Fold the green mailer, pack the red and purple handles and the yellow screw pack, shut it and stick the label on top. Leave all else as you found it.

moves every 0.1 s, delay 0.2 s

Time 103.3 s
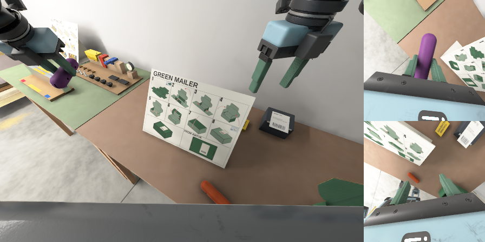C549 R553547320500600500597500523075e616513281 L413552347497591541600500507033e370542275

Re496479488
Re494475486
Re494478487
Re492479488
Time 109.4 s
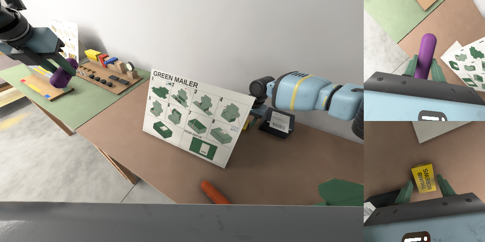C549 R580631364500600501418500557062e606548297 L413552347497591541600501507033e370542274

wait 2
R500500500
hold
R500500500500500500497
R500500500500500500496
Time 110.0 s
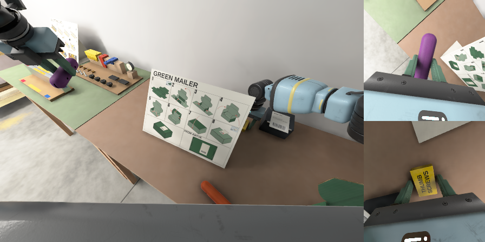C549 R580634364500600501418500557062e605550297 L413552347497591541600500507033e370542274

R500500500500500500497
hold
R500500500500500500497
hold
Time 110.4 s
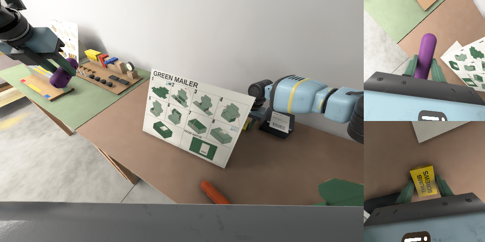C549 R580634364500600501418500557056e605550297 L413552347497591541600500507033e370542274

R500500500500500500497
hold
R500500500500500500497
hold
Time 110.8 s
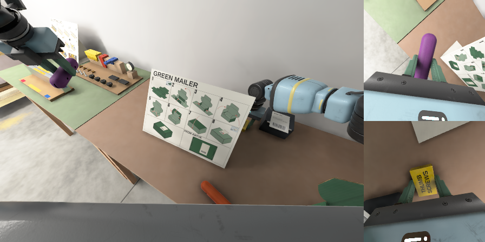C549 R580634364500600501418500557050e605550297 L413552347497591541600500507033e370542274

R500500500500500500497
hold
R500496500e499494501
R500488500
R500477500
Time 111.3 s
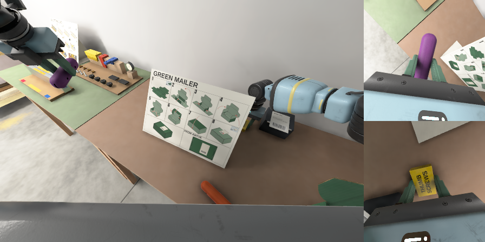C549 R580634364500600501418499557047e605550297 L413552347497591541600500507033e370542274

R501469500
R501464501
R503463502
R509465505e502483497
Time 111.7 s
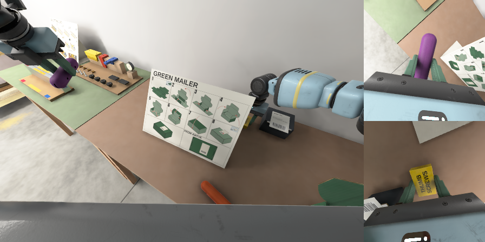C549 R580626364500600501418499557047e607545296 L413552347497591541600500507033e370542274

R519466510e500485499
R523468508500502500500e503487497
R521476499499507500500e509491493
R515479491500513500500e514488489
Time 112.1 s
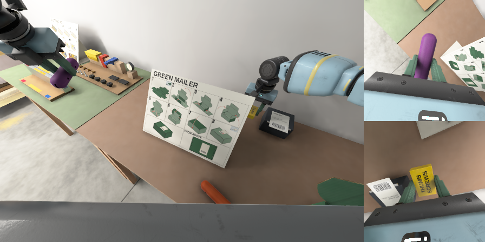C549 R584610367500600501418499557047e608538295 L413552348497591541600500507033e370542275

R509485484500517500500e516488487
R504488480500518500500
R502489478500518500500
R501489477500519500500
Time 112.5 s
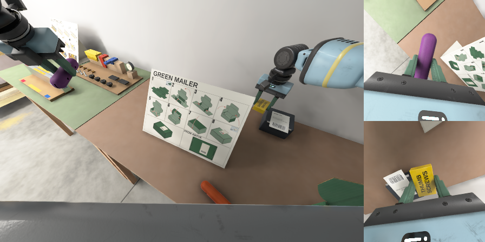C549 R591601364500600501429499570047e613533291 L413552348497591541600500507033e370542274

R502489477500519500500
R502490477499519500500
R501489477499518500500e514491482
R501489477500518500500e513491483
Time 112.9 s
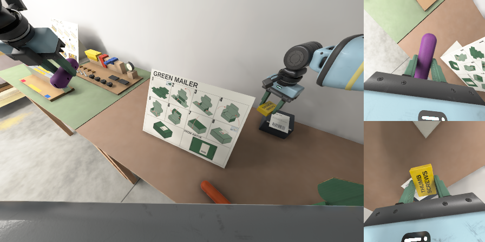C549 R592597354500600501451499587047e621530284 L413553348497591541600500507033e370542274

R501489477500519500500e513492482
R502490476500519500500
R502489477500518500500
R501489477499518500500
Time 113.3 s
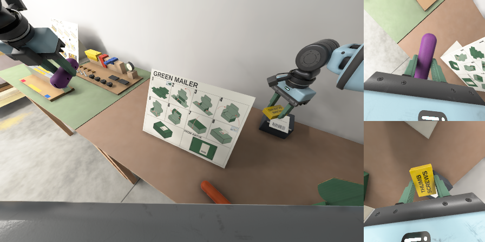C549 R592592344500600501477499597047e627526276 L413553348497591541600500507033e370542274

R500489479499519500500
R497490480500519500500
R495490482500518500500
R491490483500518500500
